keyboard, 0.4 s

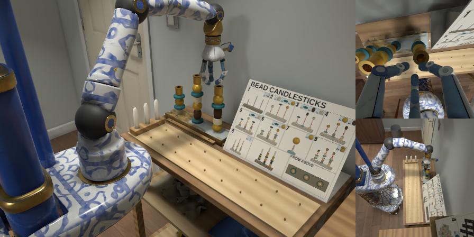R 121 425 1096, 0 100 0, 7 0 -100, 23, tips 0 -21 145, 16 9 144, -16 10 144. Base. Camera 688, -2 47 88, 100 4 0

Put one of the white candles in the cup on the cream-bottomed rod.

> a32 r3 w3 q16 z10 middle 0 -1 1
